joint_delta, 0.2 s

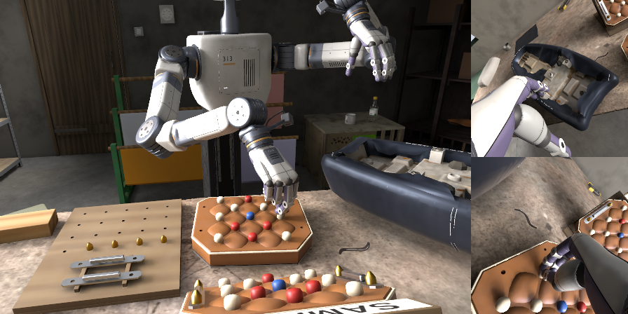R joints 54 22 -41 80 34 -77 24, 693 -146 64, 1 0 -100, 99 17 1, 0, tips 16 44 123, 25 51 125, 5 48 124, -10 42 58, -22 41 53. L joints 92 45 -59 111 69 -102 56, 538 189 312, 0 0 -100, -100 0 0, 96, tips 15 12 123, 21 -106 124, 4 -106 125, -13 -107 122, -28 -104 102. Torso joints 694. Base. Camera 1253 -477 436, -86 35 -36, 38 92 -2

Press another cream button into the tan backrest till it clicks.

R497497497487499507497500t501513496i497492497m501495498r500501500l500500500 L499497498493498502496500 B500500500
